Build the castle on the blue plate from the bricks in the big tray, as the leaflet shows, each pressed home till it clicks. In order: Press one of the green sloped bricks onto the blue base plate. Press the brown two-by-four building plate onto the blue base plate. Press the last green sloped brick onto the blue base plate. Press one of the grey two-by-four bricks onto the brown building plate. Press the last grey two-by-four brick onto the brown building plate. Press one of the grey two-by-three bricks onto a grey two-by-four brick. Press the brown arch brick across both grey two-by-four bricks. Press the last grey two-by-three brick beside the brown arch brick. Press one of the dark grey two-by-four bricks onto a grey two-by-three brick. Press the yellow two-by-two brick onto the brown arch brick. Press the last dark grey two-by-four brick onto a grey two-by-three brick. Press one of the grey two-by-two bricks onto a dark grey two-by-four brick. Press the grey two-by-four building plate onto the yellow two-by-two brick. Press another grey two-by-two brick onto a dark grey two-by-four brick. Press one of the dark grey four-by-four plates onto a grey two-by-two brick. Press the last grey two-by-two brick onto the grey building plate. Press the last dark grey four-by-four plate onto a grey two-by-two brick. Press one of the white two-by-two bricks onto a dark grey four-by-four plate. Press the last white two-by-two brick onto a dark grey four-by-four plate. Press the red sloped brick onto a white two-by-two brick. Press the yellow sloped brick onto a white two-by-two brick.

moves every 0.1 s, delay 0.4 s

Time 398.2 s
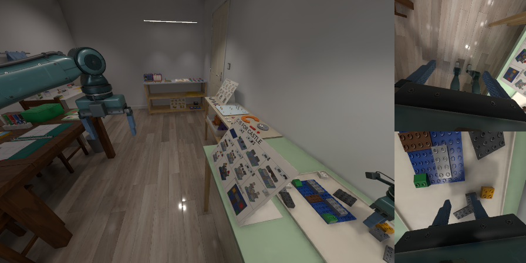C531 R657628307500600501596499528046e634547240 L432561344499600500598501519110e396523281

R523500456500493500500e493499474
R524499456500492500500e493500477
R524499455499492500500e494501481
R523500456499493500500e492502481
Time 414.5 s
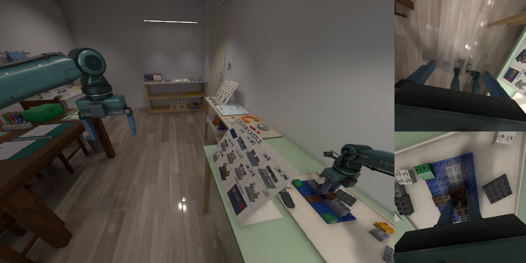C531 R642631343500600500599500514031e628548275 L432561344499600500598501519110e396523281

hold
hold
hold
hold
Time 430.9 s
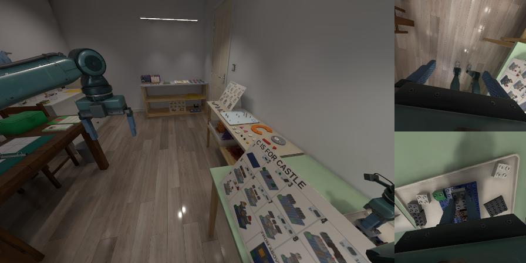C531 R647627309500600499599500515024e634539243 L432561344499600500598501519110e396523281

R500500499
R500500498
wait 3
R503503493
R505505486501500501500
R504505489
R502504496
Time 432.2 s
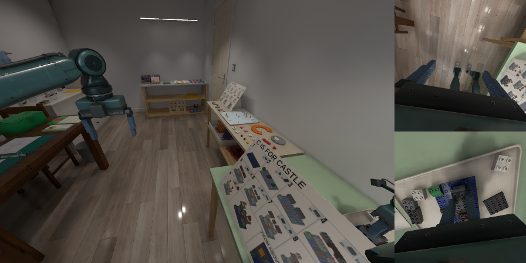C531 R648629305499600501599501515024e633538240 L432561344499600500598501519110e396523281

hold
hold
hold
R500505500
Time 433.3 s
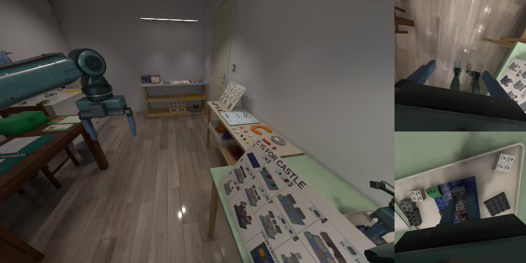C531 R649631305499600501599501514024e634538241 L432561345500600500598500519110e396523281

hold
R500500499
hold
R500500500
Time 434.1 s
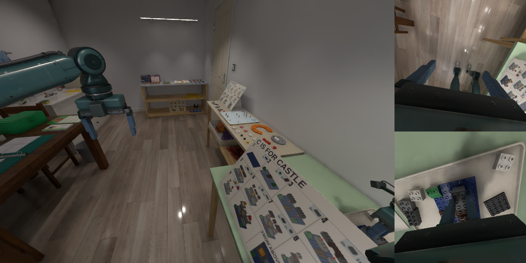C531 R649630304499600500599501515024e633538240 L432561344499600500598501519110e396523281

hold
R498497500
R495494499500501499500
R483489494500503499500
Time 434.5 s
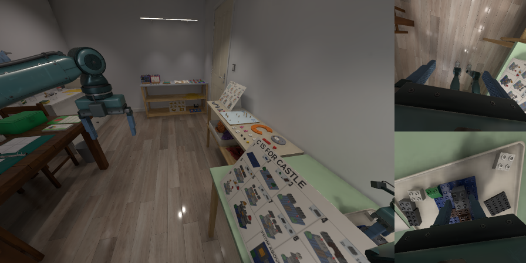C531 R649630304499600500599501514046e633538240 L432561344499600500598501519110e396523281

R469486488500506500500
R460488483500508500500e496492479
R454493481500508500500e496493479
R451496481500509501500
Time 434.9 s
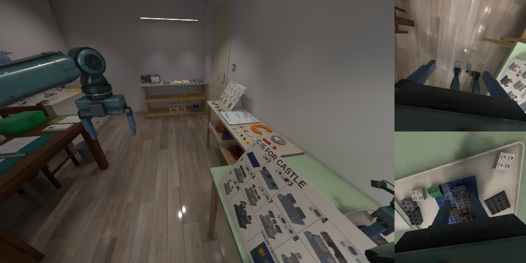C531 R647628304500600500599500513046e633537238 L432561344499600500598501519110e396523281

R451499481500509501500
R455504482500508501500
R459510484500508501500e499500500
R472516489499506501500e502505506
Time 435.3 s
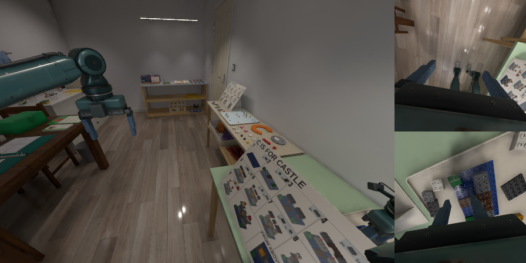C531 R631625297501600501600499503046e632534230 L432561344499600500598501519110e396523281

R485519494499503501500
R494516498
R499511499
R500506500
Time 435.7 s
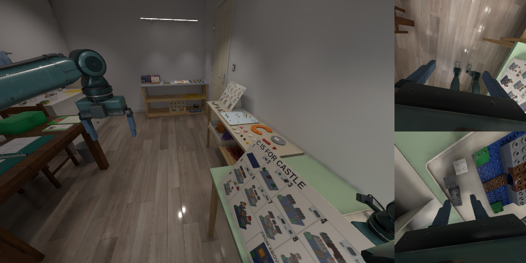C531 R611626289500600501599500490046e631531228 L432561344499600500598501519110e396523281

hold
hold
hold
hold
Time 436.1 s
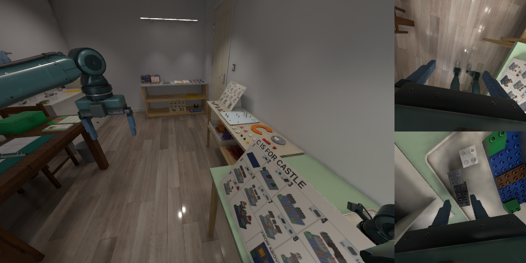C531 R607633287500600500599500487046e632533232 L432561344499600500598501519110e396523281

R503504500
R506507500500501499500
R504507500
R501506500
R500507500
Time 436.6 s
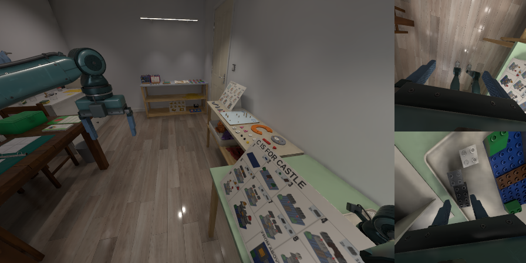C531 R607633287500600500599500487046e632533232 L432561344499600500598501519110e396523281

R500508500
R500506500
R500503500
hold
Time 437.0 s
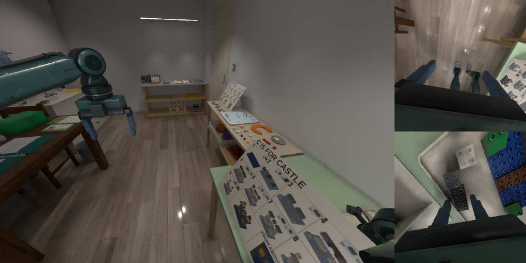C531 R609636288500600500599500486046e632534234 L432561344499600500598501519110e396523281

hold
R500500500500500500460
R500500500500500500460
R500500500500500500460
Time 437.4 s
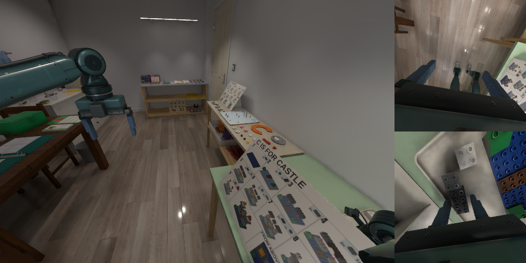C531 R609639288501600500599500486046e633535236 L432561344499600500598501519110e396523281

R500500500500500500466
hold
hold
R500499500
R500493500
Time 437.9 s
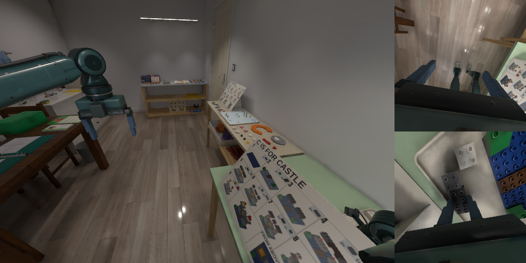C531 R609639288501600500599500486031e633535236 L432561344499600500598501519110e396523281

R500485500
R501476500500499500500
R504468501e495493477
R512468504500497500500
R522473508500495500500
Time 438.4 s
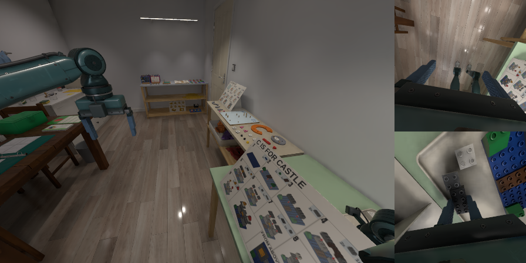C531 R609636287500600500599500486030e632534235 L432561344499600500598501519110e396523281

R534482512500493500500
R544489515500492500500
R548494516500492500500e503507508
R547497517500491499500e504509510
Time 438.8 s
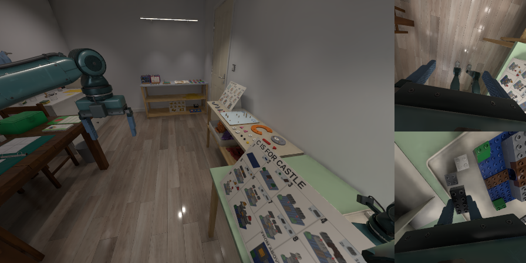C531 R613623289501600500599499490030e630532226 L432561344499600500598501519110e396523281

R545500516500491499500e504507513
R543503515500492499500e505509518
R533507511500494499500
R521511507500496499500
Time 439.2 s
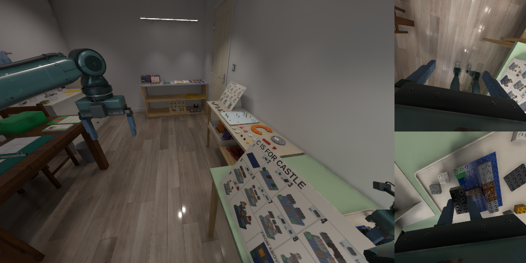C531 R634619297500600500600500504030e631533228 L432561344499600500598501519110e396523281

R510511503
R503509501500499500500
R500506500
hold
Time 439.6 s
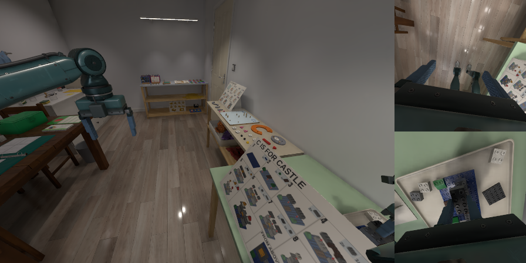C531 R648621301500600500599500513030e632535233 L432561344499600500598501519110e396523281

hold
hold
hold
hold
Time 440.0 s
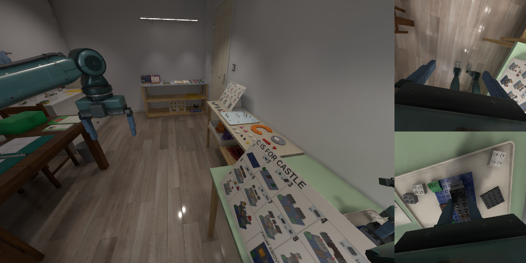C531 R649624302500600500599500514030e633536236 L432561344499600500598501519110e396523281

hold
R499504500501500500500
R498507500501500501500
R499507500
R500504501
hold
R500501500
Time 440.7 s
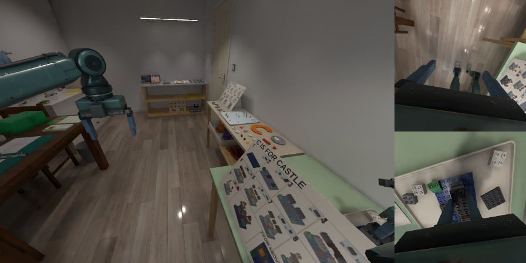C531 R649625302500600501599500514030e633536236 L432561344499600500598501519110e396523281

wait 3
R499501500
hold
R499505500
R499509500
R499513500
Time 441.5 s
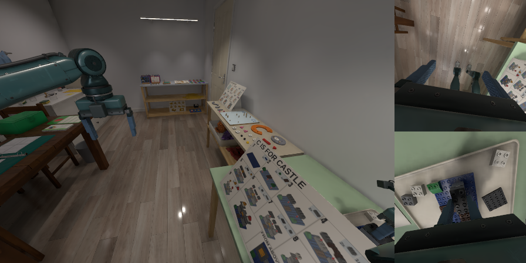C531 R649627302499600501599501514030e633537237 L432561344499600500598501519110e396523281

R499515500
R499513499
R499512499
R499507499
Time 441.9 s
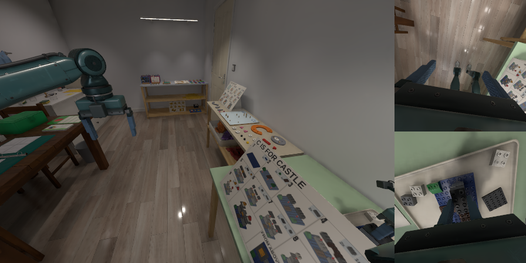C531 R649627302500600501599500514030e633537238 L432561345500600500598500519110e396523281

R499502499
R499501500
hold
hold
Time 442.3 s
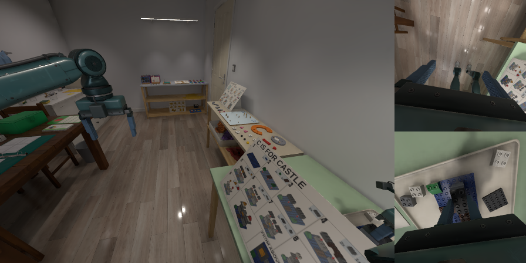C531 R650628303500600502599500514030e634537238 L432561345500600500598500519110e396523281

hold
R499500499499499501516
hold
R500500500
hold
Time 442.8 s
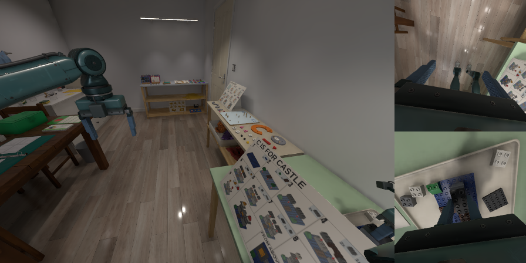C531 R649628302500600502599500514030e633537237 L432561344499600500598501519110e396523281

R501496500500499499500
R502488499500498499500
R504481495500494499500e498498488
R507477490500488500500e497498483
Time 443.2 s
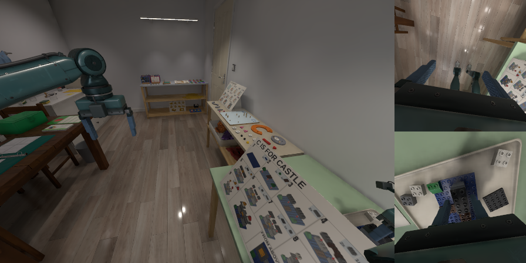C531 R649628302499600501599501515046e633537238 L432561344499600500598501519110e396523281

R511479486500484500500
R514487483499482500500
R515495481499482500500
R516501481500482500500
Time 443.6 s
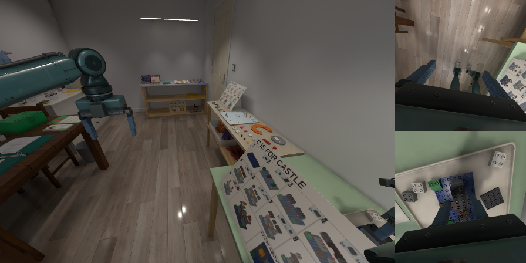C531 R650623301500600501598499520046e633535235 L432561344499600500598501519110e396523281

R516504481500482500500
R516505481500482500500
R515506481500481500500e498505490
R515507481500481499500
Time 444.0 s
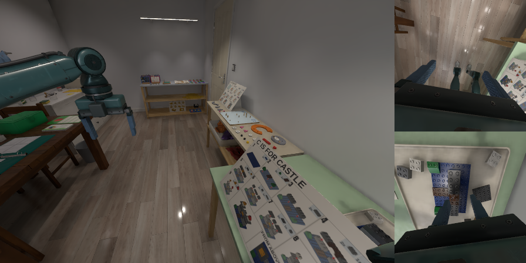C531 R655616294500600500589500545046e631534228 L432561344499600500598501519110e396523281

R515507481500481499500
R516507481499481500500
R516507480499482500500
R515507481500482500500
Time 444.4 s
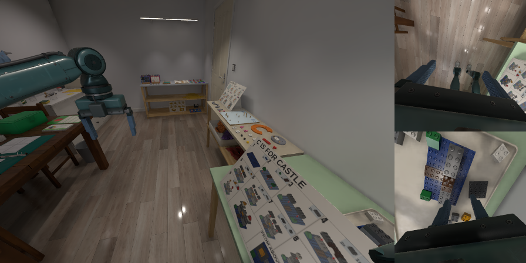C531 R662618285500600501573500568046e630535224 L432561344499600500598501519110e396523281

R515507481500481500500
R515507481500481499500
R515508481500482499500e499510494
R515510481500482500500
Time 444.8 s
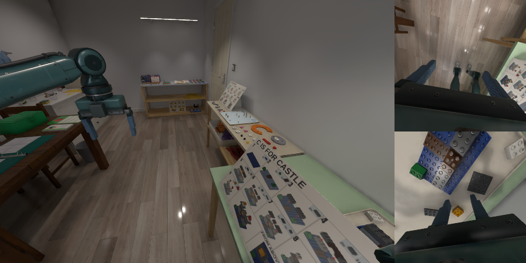C531 R669622277500600500551500586046e629536221 L432561344499600500598501519110e396523281

R514512483499483500500
R512514486499485500500
R508515491500489500500
R503512496
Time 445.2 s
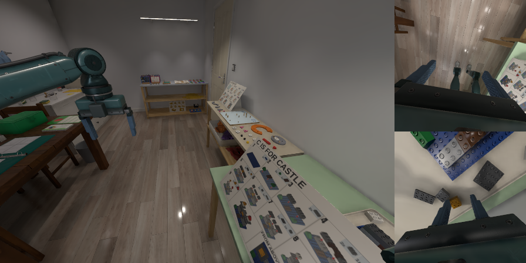C531 R676625268500600501524499597046e629539218 L432561344500600500598501519110e396523281

R500507499
R500503500
hold
hold
